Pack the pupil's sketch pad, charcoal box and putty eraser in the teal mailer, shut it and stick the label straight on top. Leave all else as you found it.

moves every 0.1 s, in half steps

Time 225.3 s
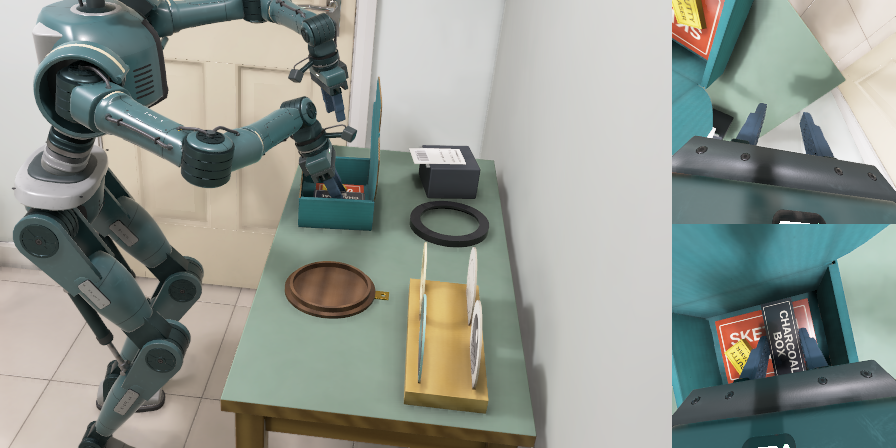C531 R515709623547588500499500400041e454655558 L510686686523597511458500591048e458637744

R500518500500500500515
hold
R500502500
hold
hold
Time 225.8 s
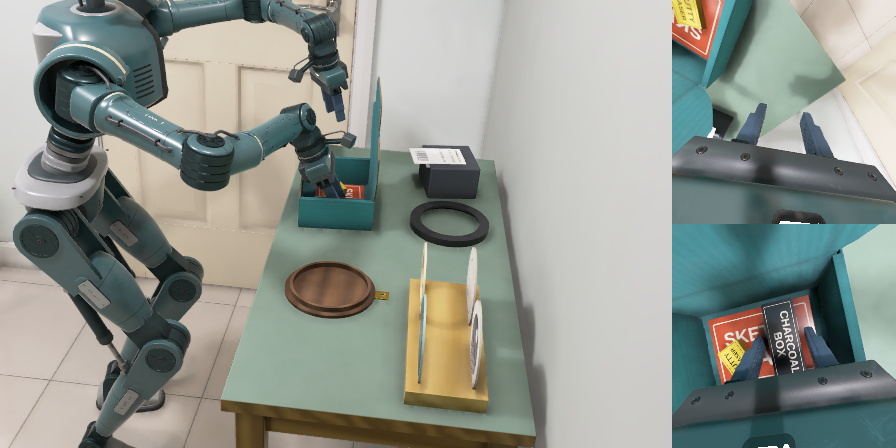C531 R515712623547588500499500400056e453656558 L510686686523597511458500591048e458637744

hold
R500490500
R500476500
R500450500
R500428500
R498410501
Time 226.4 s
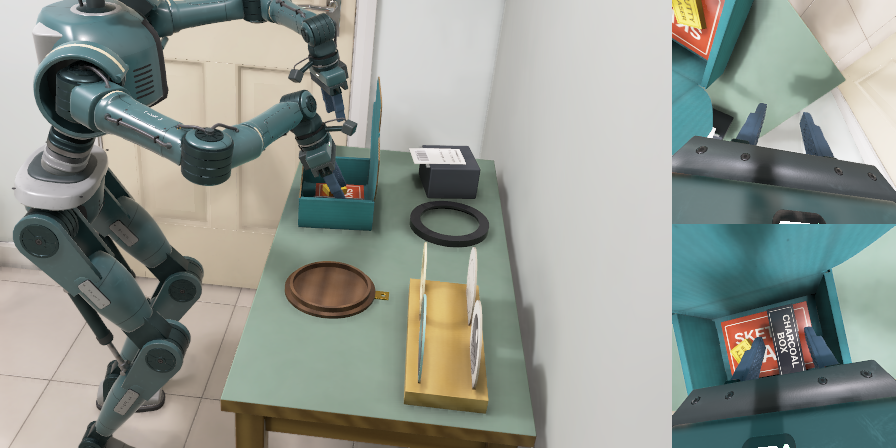C531 R515702623547588500499500400056e454652557 L510686686523597511458500591048e458637744

R498408501
R500426500
R500450500e502472499
R500474500e500482500
R500492500
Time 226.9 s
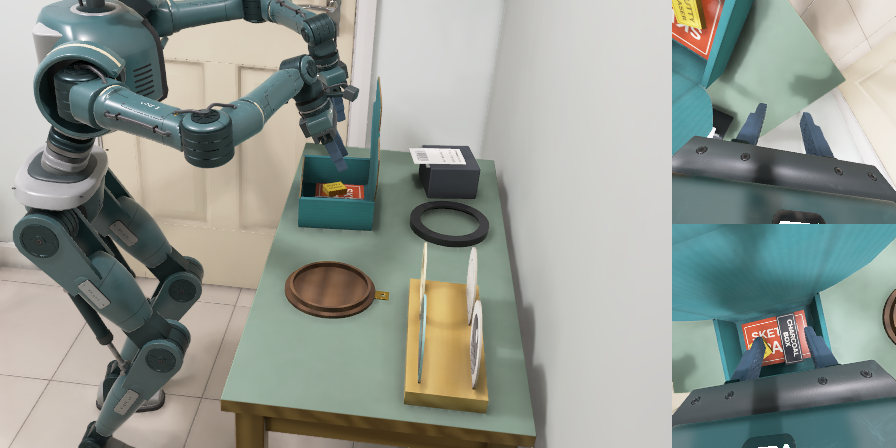C531 R515686623547588500499500400056e454644557 L510686686523597511458500591048e458637744

hold
hold
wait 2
L502500499500502500500
L505502496499506498500
L511504491496512495500
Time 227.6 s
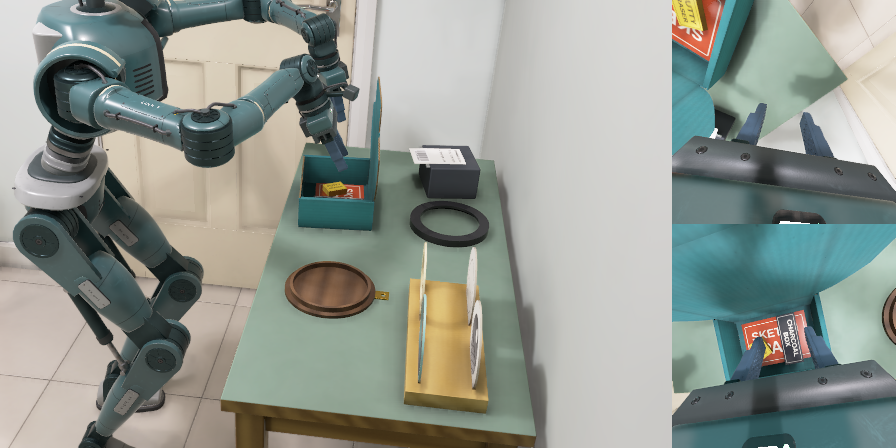C531 R515686623547588499499500400056e454644558 L511686685524597509461501592048e458637744

L515506487496518493500
L518506481495526488500
L523506475494532487500e497506508
L528506471493538482500e497504508
L532506467493544480500
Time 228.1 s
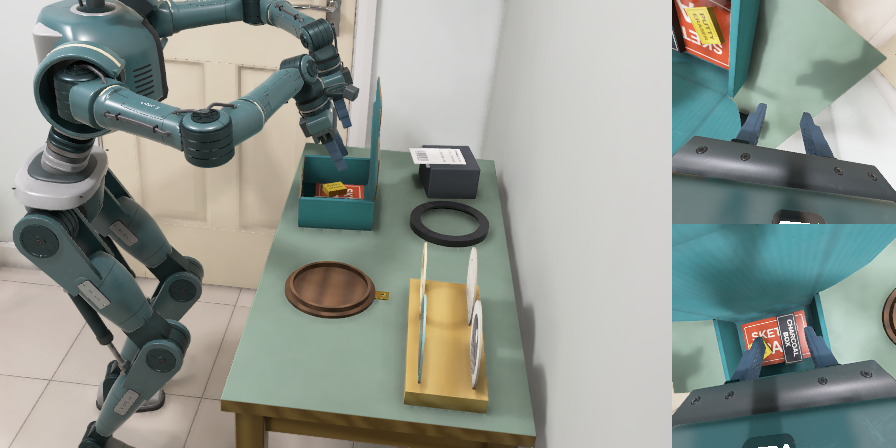C531 R515686623547588499499500400056e454644558 L517688679536593496488509599048e458639745

L535504461495550476500
L536500456495554470500
L533494453498558464500
L530488450499562459500
L528484447502566453500
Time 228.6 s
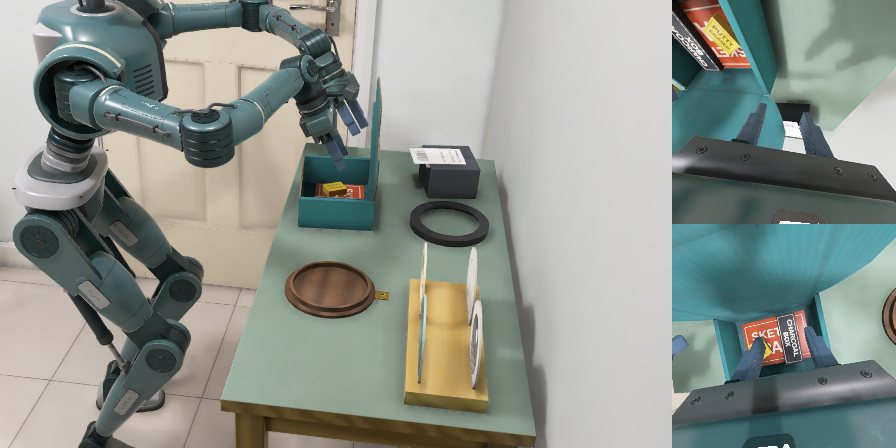C531 R515686623547588499499500400056e454644558 L525687667554579469542506591048e457644748

L524478445504568446500
L515470442506568439500
L505464442509568434500
L501450449511568424500
L502418469512562410500
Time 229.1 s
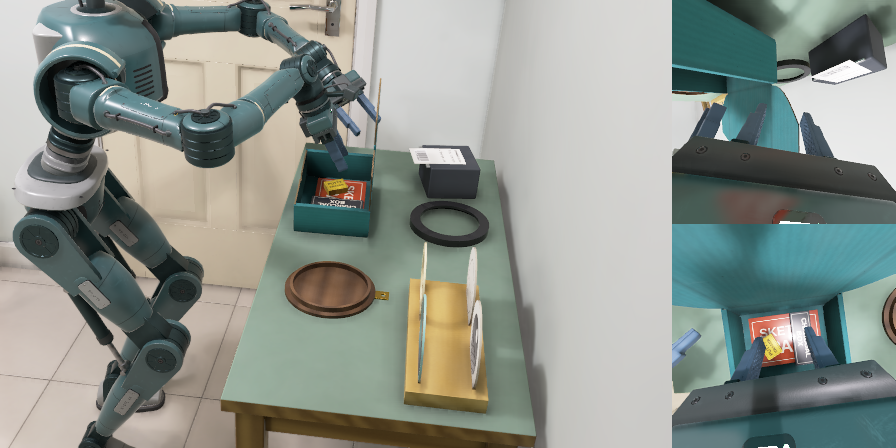C531 R515686623547588500499500400056e454644558 L528677652563546437578462550048e455648751

L503382503513552396500
L491358526513544388500
L469360538518540386500
L442380537525540388500
L421404537533540392500
